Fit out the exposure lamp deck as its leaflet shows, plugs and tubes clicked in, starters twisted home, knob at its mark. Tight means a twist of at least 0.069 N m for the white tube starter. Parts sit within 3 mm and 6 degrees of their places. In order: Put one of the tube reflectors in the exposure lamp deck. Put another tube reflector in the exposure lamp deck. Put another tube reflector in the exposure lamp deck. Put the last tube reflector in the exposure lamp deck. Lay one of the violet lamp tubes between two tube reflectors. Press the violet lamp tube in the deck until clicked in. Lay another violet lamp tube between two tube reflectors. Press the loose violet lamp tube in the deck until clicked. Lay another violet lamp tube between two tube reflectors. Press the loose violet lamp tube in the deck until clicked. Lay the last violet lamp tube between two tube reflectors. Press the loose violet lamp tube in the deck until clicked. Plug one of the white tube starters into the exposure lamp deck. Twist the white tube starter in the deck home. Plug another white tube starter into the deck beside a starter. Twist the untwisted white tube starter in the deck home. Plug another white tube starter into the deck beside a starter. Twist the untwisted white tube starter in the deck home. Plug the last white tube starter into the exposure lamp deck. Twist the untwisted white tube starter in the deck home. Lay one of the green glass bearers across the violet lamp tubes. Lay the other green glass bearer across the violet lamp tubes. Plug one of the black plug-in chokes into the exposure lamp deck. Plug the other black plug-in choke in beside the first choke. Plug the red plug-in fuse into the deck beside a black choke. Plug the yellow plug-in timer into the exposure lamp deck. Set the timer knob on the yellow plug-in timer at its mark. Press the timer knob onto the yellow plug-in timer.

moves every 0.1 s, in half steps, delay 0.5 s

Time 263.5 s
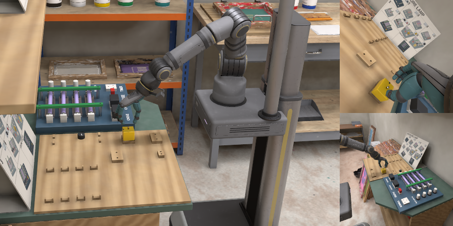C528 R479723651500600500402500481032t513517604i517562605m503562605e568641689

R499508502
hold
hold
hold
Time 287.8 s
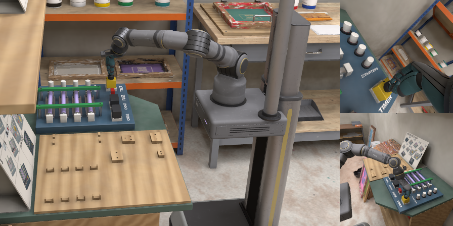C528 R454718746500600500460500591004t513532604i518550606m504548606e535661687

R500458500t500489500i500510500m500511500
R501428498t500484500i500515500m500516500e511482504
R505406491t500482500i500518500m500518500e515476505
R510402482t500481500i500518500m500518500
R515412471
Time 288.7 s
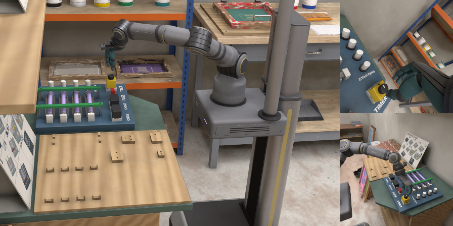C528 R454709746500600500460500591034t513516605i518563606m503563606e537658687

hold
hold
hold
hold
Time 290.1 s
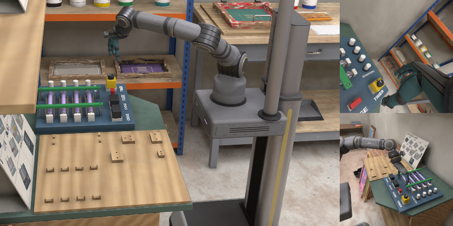C528 R458695737500600500460500591059t513503605i518575605m503575606e544654685

done
